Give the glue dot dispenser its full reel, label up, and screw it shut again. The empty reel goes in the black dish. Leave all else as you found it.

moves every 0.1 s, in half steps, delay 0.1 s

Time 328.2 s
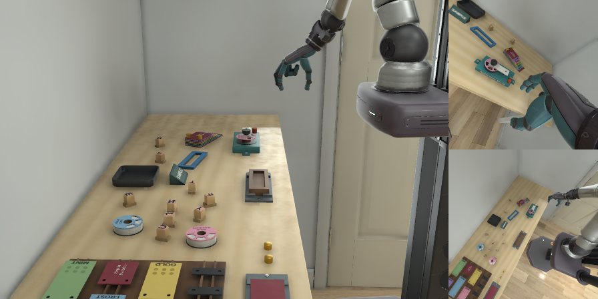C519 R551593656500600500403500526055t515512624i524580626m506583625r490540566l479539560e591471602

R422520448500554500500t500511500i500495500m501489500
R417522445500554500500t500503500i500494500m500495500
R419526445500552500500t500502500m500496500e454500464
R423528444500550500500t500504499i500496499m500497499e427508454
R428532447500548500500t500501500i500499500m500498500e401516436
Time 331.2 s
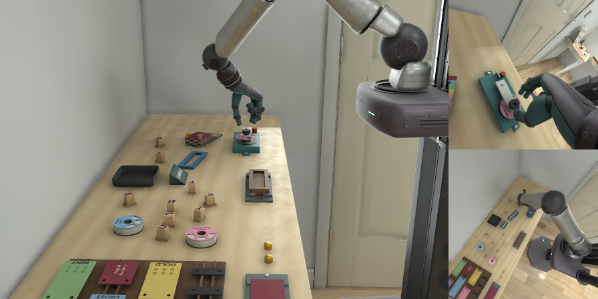C519 R515614633500600501597500522034t515522624i524571626m506571625r490540566l479539560e541498588

R503498504498642500500e562550706
R503498504498640500500e583556699
R501496504498640500500e603560687
R500496502498642502500e621560671
R500496502498642502500e635556650
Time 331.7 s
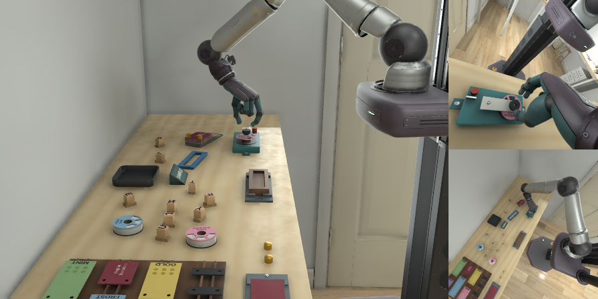C519 R515614633501600501575500434034t515522624i524571626m506571625r490540566l479539560e556508625

R502496502498642502500e645550630
R500496502498642502500e653540608
R500496500498642502500e656530587
R500496500498642502500e661524569
R500498498499642504500e662524555
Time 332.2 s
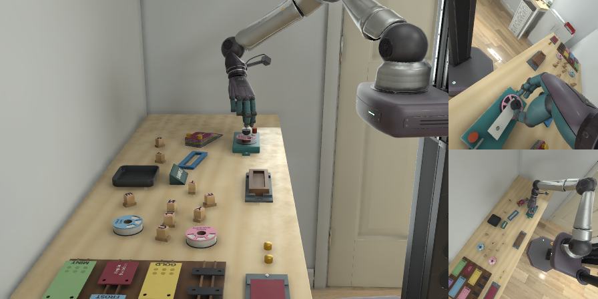C519 R516614633502600501491501400034t515522624i524571626m506571625r490540566l479539560e584516646

R500498498501642504500e663522540
R500502498501628504500e641526529
R498512498499604504500e601520516
R498522498499578506500e567518509
R498530498499562504500e540512504
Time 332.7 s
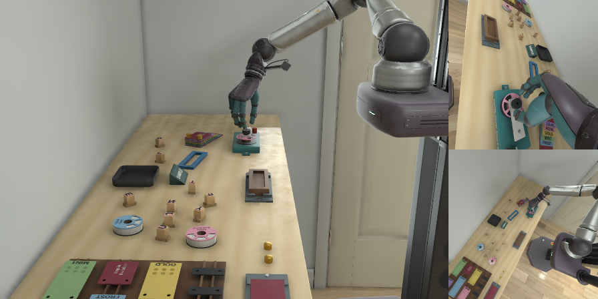C519 R515617633501600500426501433034t515522624i524571626m506571625r490540566l479539560e608520651

R499528496501546504500e525510503
R500522498500530502500e517512505
R501516496
hold
R502504498
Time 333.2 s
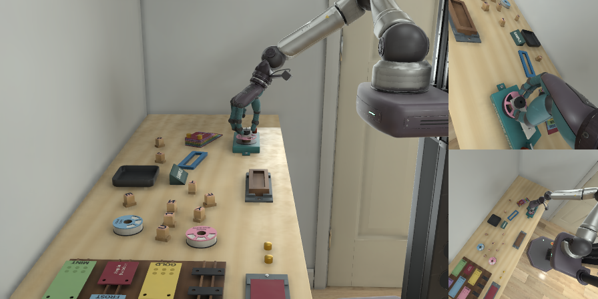C519 R515621633500600500415500447034t515522624i524571626m506571625r490540566l479539560e611522652

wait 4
R502498498
hold
hold
R502498498t500505500i500494500m500495500
hold
R502498498i500494500m500495500
Rt500504500i500494500m500495500
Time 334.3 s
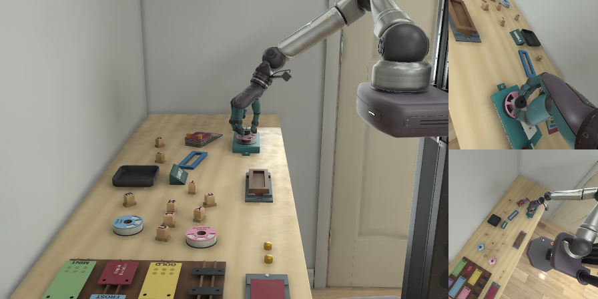C519 R515621633500600500415500447024t515527624i524566626m506566625r490540566l479539560e611522652

Ri500494500m500495500
Rt500504500i500496500m499500500
Rt500505499i499496499m500497499
Rt501516495i498492497m500492497r500500498l500500498
Rt502523492i498488495m500488495r500500497l501500497
Rt501518494i499490496m499491496
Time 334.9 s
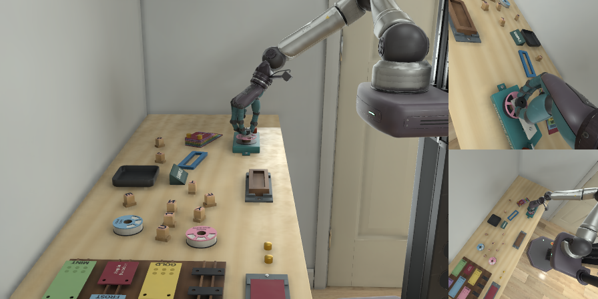C519 R515621633500600500415500447018t516530624i524562625m507564625r490540564l479539558e611522652

R502498498500476500500m499491496r500500497l501501497
R500498498500432500500r500500497
R500498498500390500500t501518494i498490497l500500498
R500498498500362500500m500490496r500500497l500500498
R500498498500350500500t501521492i498489496l500500498
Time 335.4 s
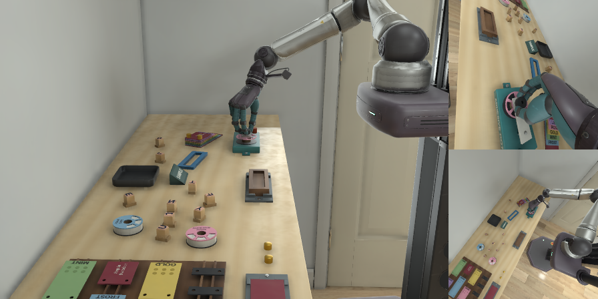C519 R515621633500600501448501415017t516530624i524562625m506563625r491540560l479540554e607533655

R499498496498346500500t501524491i498487495m500488495r500501497l500501498
R499498496498346498500t501525490l500501498
R501498496500346498500
R501498496500346498500i497488496r499501499l500501498
R501498496500346498500
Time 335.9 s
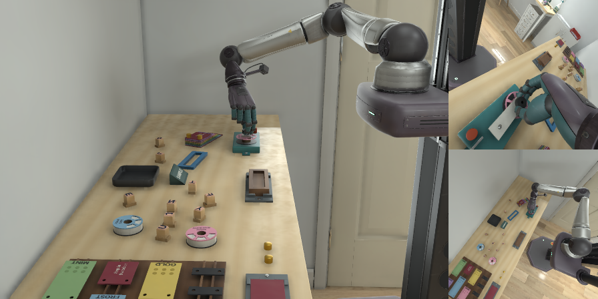C519 R515621633499600501546501411017t516530624i524561625m507563625r490541557l479541552e582540652

R501498496500346498500
R501496496502344498500r500501499e413458452
R501496496502344498500
R501496496502344498500
R501496496502346498500
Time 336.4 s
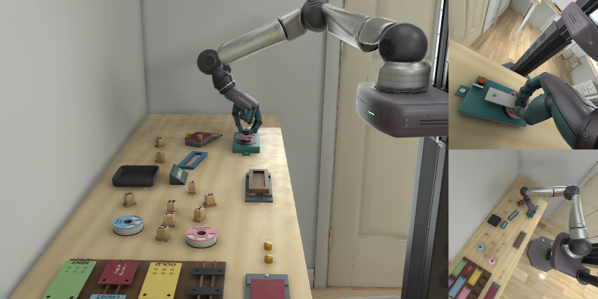C519 R515621633499600500600501494017t516530624i524561625m507563625r490542556l478542551e567534644

R501498496502346498500
R501498496502344498500
R503498495502344500500
R503496495502344500500e546440503
R503496495500344500500
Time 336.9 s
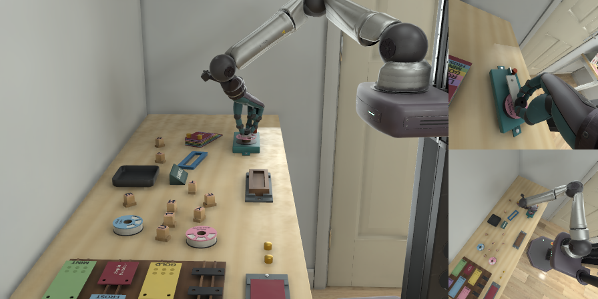C519 R515621633500600500547500588017t516530624i524561625m507563625r490542556l478542551e569522642

R503496495502344500500
R503496495502344500500e597444517
R503496495502344500500
R504498497500344500500e624454516
R504496497500344500500
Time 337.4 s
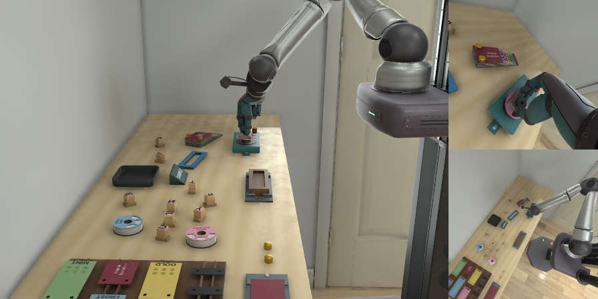C519 R515621633501600500448501585017t516530624i524561625m506563625r490542556l478542551e586512645

R504496497500344500500e610456500
R505496497500346502500
R504498497500348502500
R504498497499348504500
R502496498498348502500
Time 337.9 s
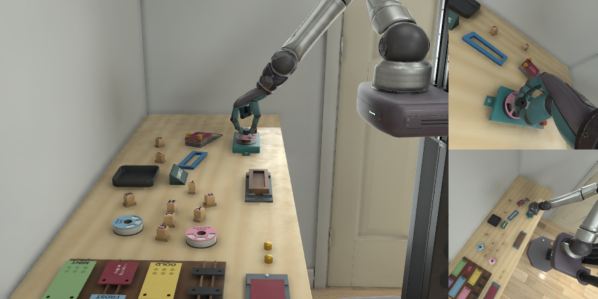C519 R515621633501600501401501510017t516529624i524560625m506562624r490542556l478542551e597501641

R502496500498346502500
R504496499498346500500
R504496499500344498500
R504496499500346498500t499528490i498490497m499492497r500501500
R504496499499346496500
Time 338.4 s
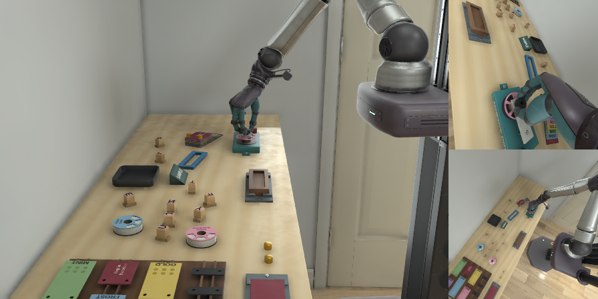C519 R515621633499600501449500414017t517529624i523560625m506561625r490543556l478542551e582502637

R502496500499346496500
R502498500499346496500i498489495m500491495
R502498498500344498500
R502498498500346498500
R499496496502346498500t498526490m500489496
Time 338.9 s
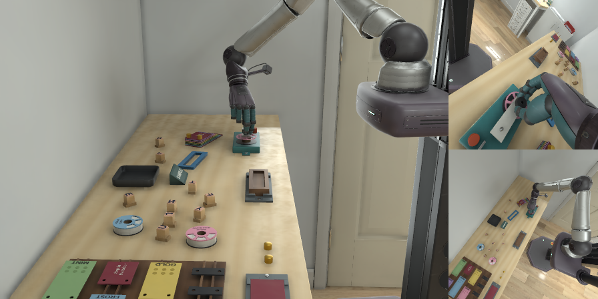C519 R515621633499600500547501412017t516530624i523561625m506563624r490543556l478542551e566513635

R499496496502352498500
R501496496501366496500
R501496494499380496500e475516489
R501496494499404496500e504534522
R501496494500438498500
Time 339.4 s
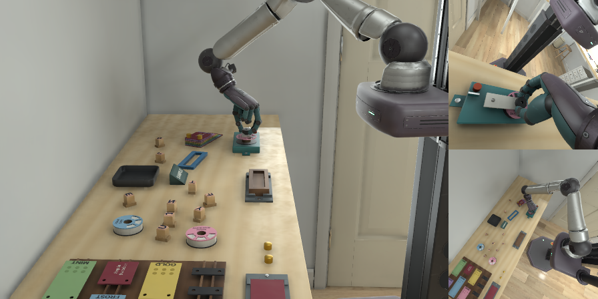C519 R515621633500600500595500470017t516530624i523561625m507563625r490543556l478542551e557516631

hold
hold
hold
hold
hold
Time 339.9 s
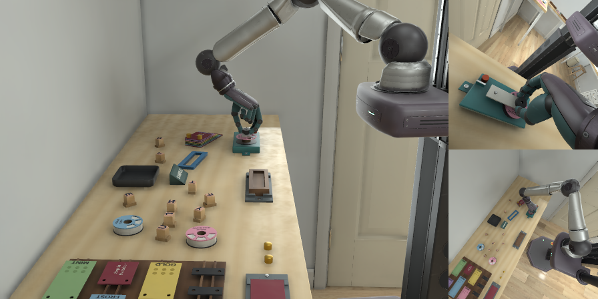C519 R515621633500600500599500484017t515530624i523562625m507563625r490543556l478542551e558518633

R503496493500498500500t499514496i499493498m499493497
Rt500501500i500499500m500499500e503504504
Rt500498500i500502500m500502500
R503496495500508500500t500496500i500504500m500504500
R503496495502546500500t499495500i500506500m500506500r500499502l500499501
R504498497502590500500t499495500i500506500l500499503
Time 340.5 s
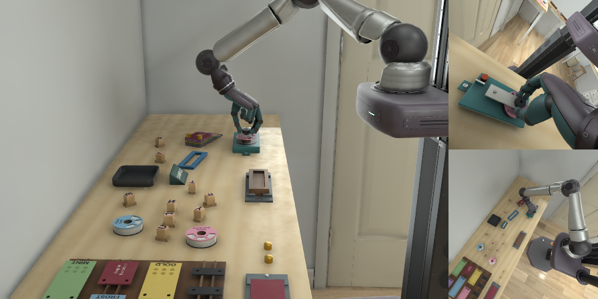C519 R515620633500600500598500479026t516526624i524567625m506568625r490543556l478542551e559519634

R504498499500624500500t499497500m500503500r500498506l501498506
R502498500500640500500r500499504l500499504
R502498500498648500500
R502496500498650500500r500500502l500500502e593484544
R502496500498652500500i500499500
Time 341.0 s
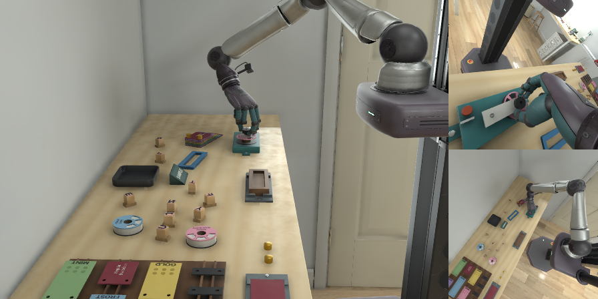C519 R515621633500600501536501407033t515523624i524571625m506571625r490541562l478540557e570519641

R502496500498652500500r500500502
R502496500498652500500r500500502l500500502
R502496500498652500500
R504496499498652502500r500500502
R504496499500652502500l501500501
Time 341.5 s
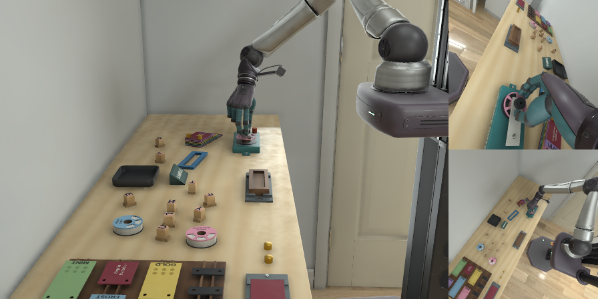C519 R515620633500600500448500415032t515523624i524570625m506571625r490541565l478540559e589510644

R506498499500650500500r500499501
R506498499500650500500
R506498499500650500500
R506498501502652500500
R508498498502652500500e454468466
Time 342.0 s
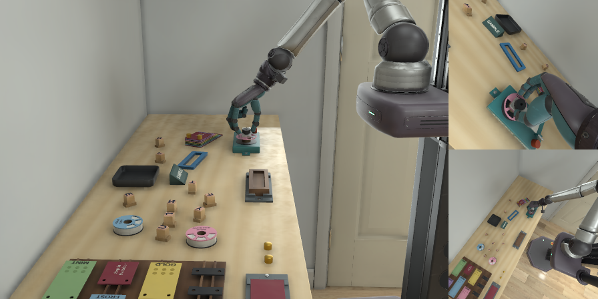C519 R514620633500600499400500499032t515523624i524570625m506571625r490540566l479540560e595498638

R508500498502652500500
R510500498502650500500
R510500500502650498500e399506465
R510498498504650497500e396518468
R507498496504650497500e396532472
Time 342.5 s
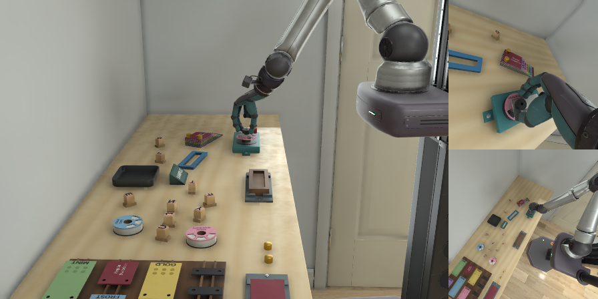C519 R514620634499600499456500590032t515523624i524570625m506571625r490540566l479540560e580497632

R507500494502650498500e403542477
R507500493502650498500e413550483
R506500491499650496500e422556489
R504498491499650496500e434560497
R502498491500650498500e448562504
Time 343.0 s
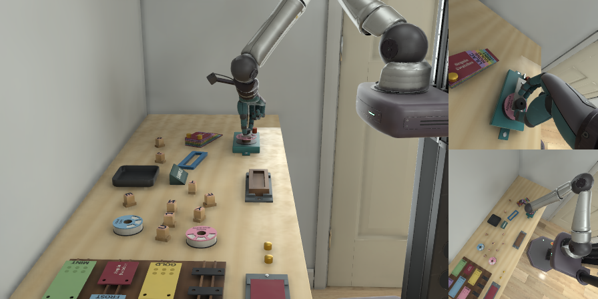C519 R515620634499600500544500590032t515523624i524570625m506571625r490540566l479540560e564506630

R503498493500650498500
R501498494500650498500
R501498496498648498500
R501498496498648500500
R502498498498648500500
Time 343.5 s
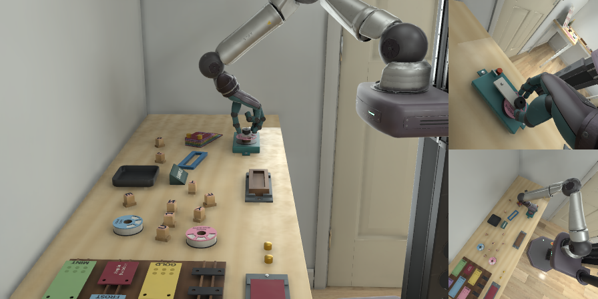C519 R515620633499600501600501500032t515523624i524570625m506571625r490540566l479540560e559517633

R502498498500648500500
R500498500500650500500e560536555
R500500500498650500500e593552575
R502498500498650500500e626568589
R502498500498650500500e655578589
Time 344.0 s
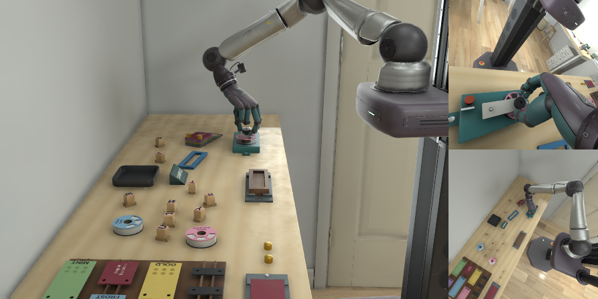C519 R515621633500600501553501415032t515523624i524570625m506571625r490540566l479540560e571526644

R502496500498650500500e669572576
R502496500498650502500e664546554
R500494500500650502500e660524535
R500494498500650502500
R500494498501650504500
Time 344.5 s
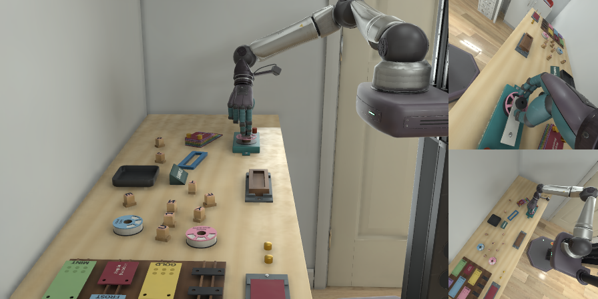C519 R515621633502600501465501406032t515523624i524570625m506571625r490540566l479540560e601534655

R499494496501650504500
R501496496501648504500
R503498493501642504500
R503498495501634504500
R504494499501606504500
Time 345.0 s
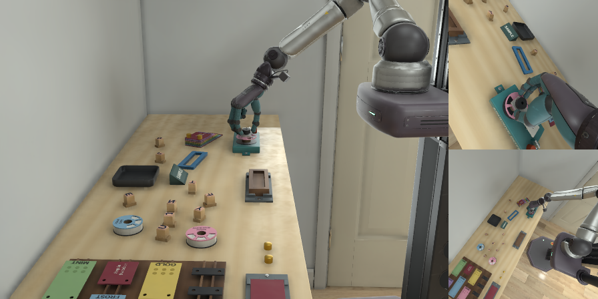C519 R515621632502600499401502485032t515523624i524570625m506571625r490540566l479540560e603508646

R503490504503568505500
hold
hold
hold
hold
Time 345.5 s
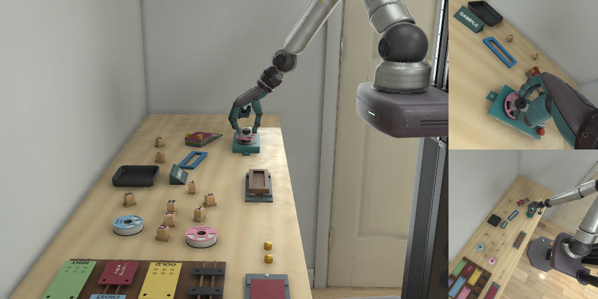C519 R515620633500600500400500506032t515523624i524570625m506571625r490540566l479540560e592495635

Ri500499500m500498500
Rt500504500i500495500m500495500
Rm500495500
Rt500504500i500495500m500495500
Rt500503500i500495500m500495500
Rt500503500i500495500m500495500
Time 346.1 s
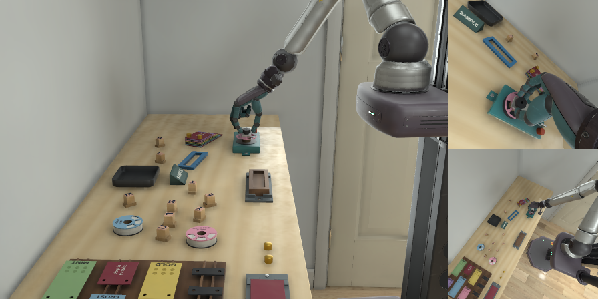C519 R515620633500600500400500506022t515527624i524564625m506565626r490540566l479540560e591495635

Rt500504500i500495500m500500499
R502500500t500506499i499497499m500496498
Rt501516495i498493497m499491496r500500498l500500498
Rt502519494i498491497m499489496r500500497
Ri499491497l501500497
R502500498500476500500t501518494i499490497m500489496r500500497
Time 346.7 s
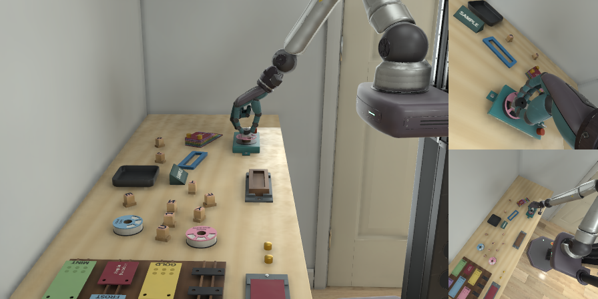C519 R515620633500600500400500506018t516529624i524561625m506563625r490540563l479540557e591495635

R502500498500440498500r500500497l501500498
R502500500500404498500r500500497l500500498e635656611
R503498504500378500500t502521493i498491497m500489496r500500497l500500498
R503496505500362502500t503525491i498490496m500488495r500500497l500500498
R503496505498354502500t503528490i498489496m500487495l500500498
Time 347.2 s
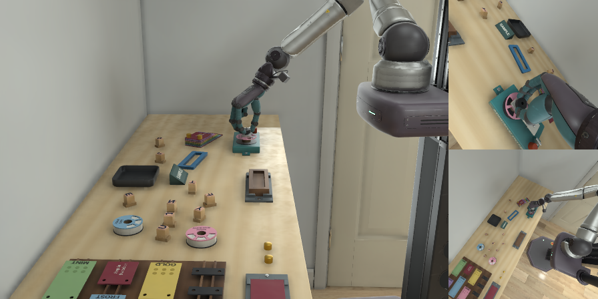C519 R515620632502600501414502449017t515529624i524560625m506562625r491540559l479540554e610521652

R501498504496350503500r499501498l500501498
R500498502496350503500l500501498
R500498502496348501500i497487495m499486494
R500498500498348500500r500501499l500501499
R500498500500348498500
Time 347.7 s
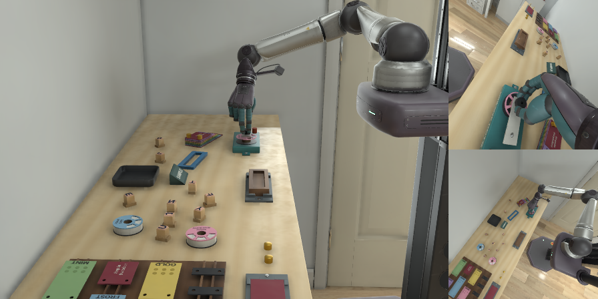C519 R516620633500600501497501400017t516530624i524561625m507563625r490541557l478541552e596541655

R498498498500348498500
R498498498500348498500t501526490r500502499
R498498498500348498500
R500498498500348498500e403462452
R499498496502348498500e414434446
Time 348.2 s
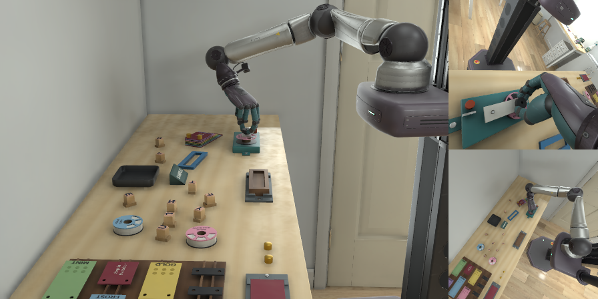C519 R515620633499600500588501453017t516530624i524561625m507563625r490543556l478542551e573540648

R499498496502348498500e430426449
R499498496502348498500
R501498496502348498500
R501498496502346498500
R501498496502346498500
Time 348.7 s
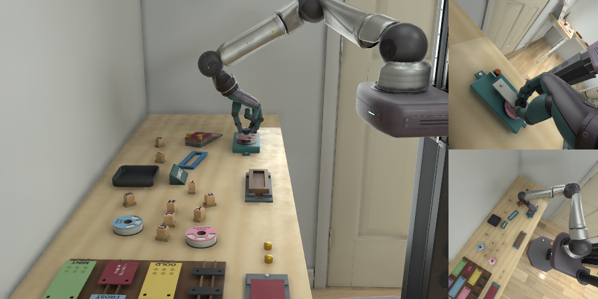C519 R515620634499600500591501541017t516529624i524561625m507562625r490543556l478542551e565527641

R501498496502346498500e532440496
R501498496500348498500
R504498497500348498500
R504498497500348500500e582444514
R504498497502348500500
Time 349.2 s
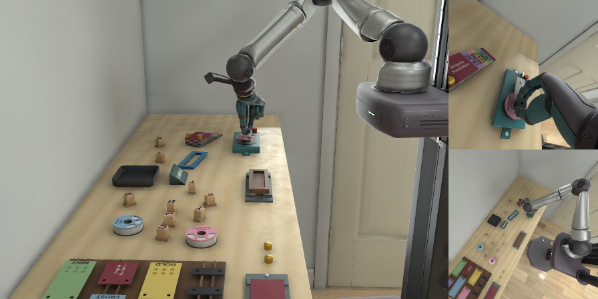C519 R515620633500600499513501599017t516529624i523560625m507562625r490543556l478542551e574515641

R504498497502346500500t500527490i498488496e612454518
R505498497502346500500
R505498497500346500500e620462510
R505498497500348502500
R506498499500348502500
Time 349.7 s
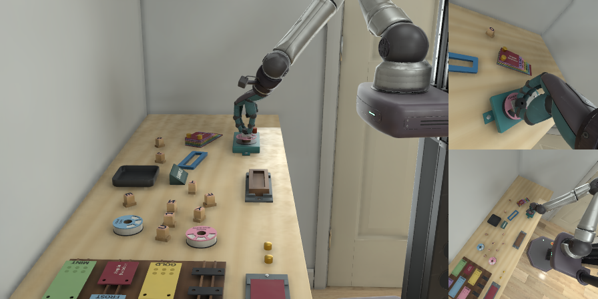C519 R515620633501600499423501563017t516529624i523560625m507562625r490543556l478542551e595507644

R506498499500348502500
R504498501500348502500
R502496502500348502500
R502496502500348502500
R504498501500346500500t500528489i499490496m499488495e425520493
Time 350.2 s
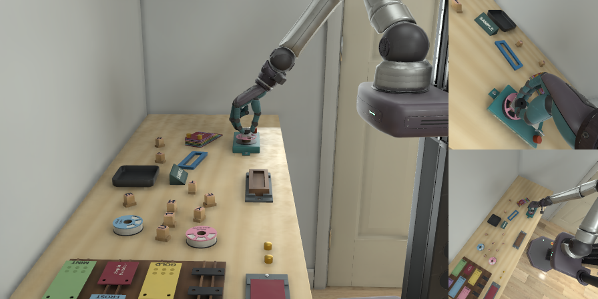C519 R515620633500600501405500468017t516528624i523559625m507561625r490543556l478542551e591498637

R505498503500346498500
R503498504500348498500
R502498502500348498500
R500498502500348498500
R500498502500348498500
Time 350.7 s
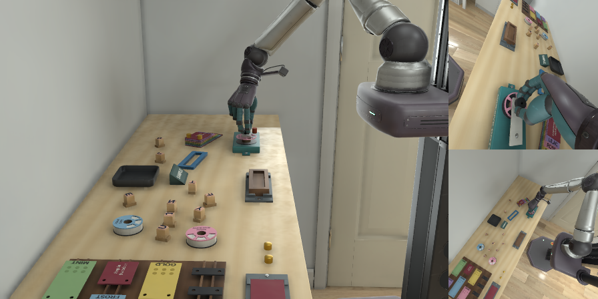C519 R515620633499600500488500401017t516529624i525560625m507562626r490543556l478542551e577507638

R500498500500348498500
R500498500502348498500
R498498498502348498500
R498498498502354498500i497489496m498486494
R497498496500366498500
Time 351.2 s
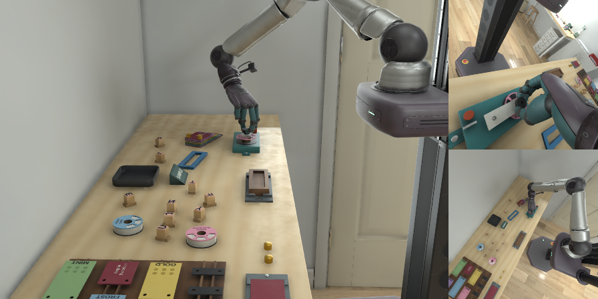C519 R515620633499600500577501436017t515530624i524560625m506563626r490543556l478542551e560514632

R499498496500380498500e472512483
R499498494500400498500e504534522
R499498494500432498500e517536533
hold
hold
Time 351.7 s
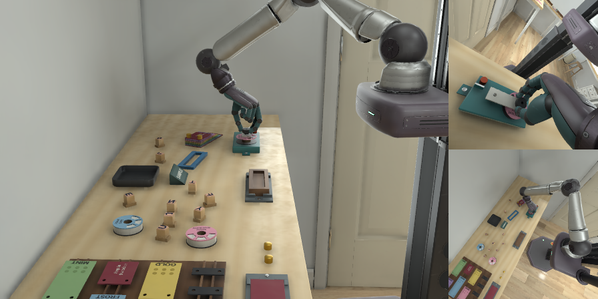C519 R515620634500600500599500484017t515530624i524560625m505562626r490543556l478542551e559519634

hold
hold
hold
R501498494500498502500t500518494i499492497m500491496
Rt500504499i500498499m500498499
R501496494t500498500i500502500m500501500
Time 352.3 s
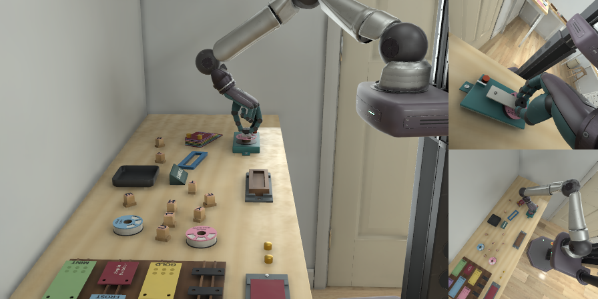C519 R515620633500600500599500486019t516529624i525561625m505563626r490543556l478542551e559519634

R501496496500508500500t500497500i499503500m500503500
R501498496500546500500t499494500i500507500m500507500r500500501l500500501e513516516
R501498496500590500500t499494500i499508500m500507500r500500503
R502500498500624500500t499497500m501505500r500499503l501498505
R500498500500640500500r500498507l500499503
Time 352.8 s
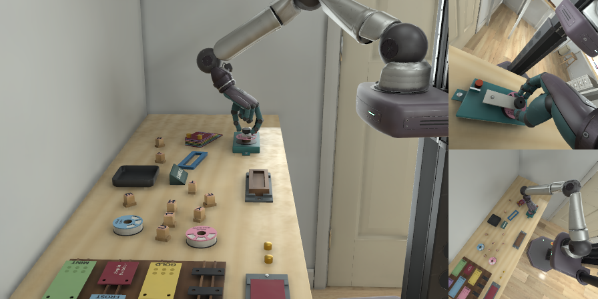C519 R515620633500600501583500444033t515522624i524571625m506571626r490542559l479540554e563521637

R500498500500646500500i500500501m501500499r500499504l501497504
R500496500498650500500i500499500r499500504l501498503
R502496500498652500500r500500502
R502496500498652500500r500500502l500500502e610462531
R502496500498652500500r500500502
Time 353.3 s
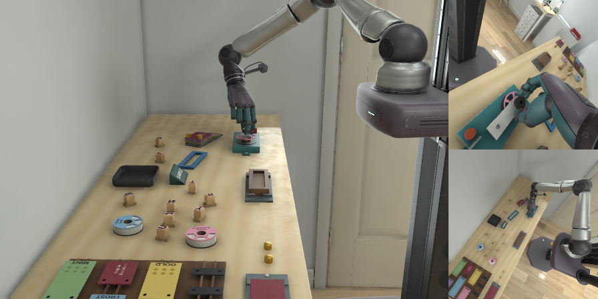C519 R515620633500600501497501400033t515523624i523570625m506571625r490541565l479538558e579517644

R502496500500652502500
R502498502500652502500r500499501l500501501
R504498501500652502500
R504498501500652502500
R506498501500652502500
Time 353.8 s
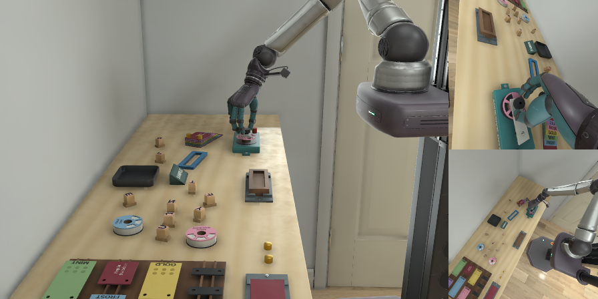C519 R514620633500600500413500450033t515523624i523570625m506571625r490540566l479539559e596505643

R508498500500652502500
R508500500500650500500
R508500500502650500500e441454451
R508500498502650500500e416466450
R510500500502650498500e402482450
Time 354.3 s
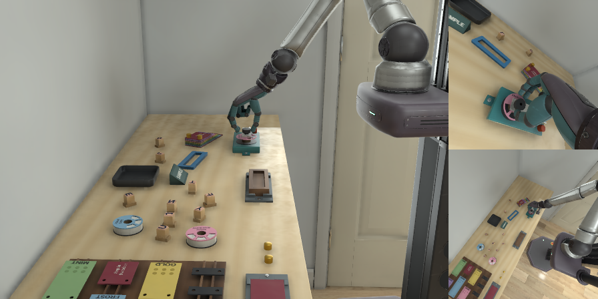C519 R514620633499600499412500547033t515523624i523570625m506571625r490540566l479539559e590495635

R510500498504650497500e394496452
R510500498504650497500e391512457
R509500496504650497500e395526466
R509500494502650498500e403538475
R507500493499650496500e413548483
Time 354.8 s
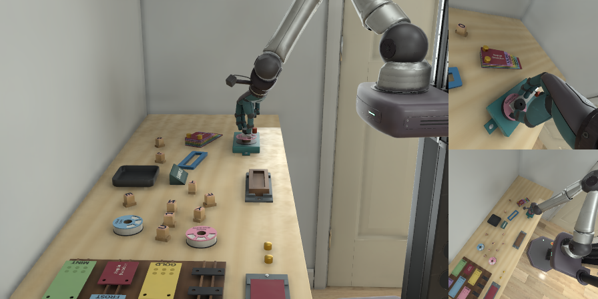C519 R515620634498600500484500599033t515523624i523570625m506571625r490540566l479539559e571497628

R504498491499650496500e425556491
R502498489499650496500e434562499
R502498489500650498500t500501500
R502500491500650498500
R501500494500650498500
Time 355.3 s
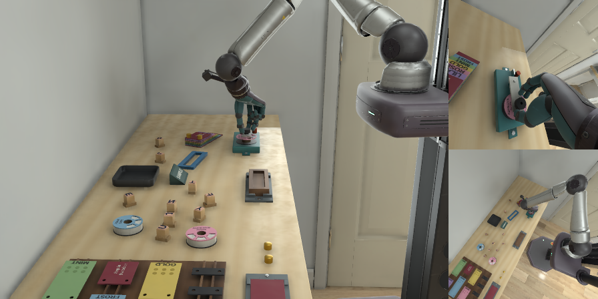C519 R515620633499600501582500558032t515523624i523570625m506571625r490540566l479539559e559508628

R501500496498650498500
R500498498498650498500
R500498498498650500500
R500498498500650500500e534542548
R500500500500650500500e567552570
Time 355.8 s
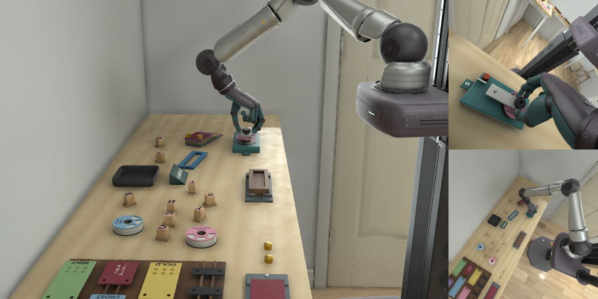C519 R515620633500600501592501461032t515523624i523570625m506571625r490540566l479539559e559518634

R500500500498650500500e600568590
R502500502498650500500e635584601
R502496502498650500500e658584594
R502496502498650502500e669574578
R500494500500650502500e666542554
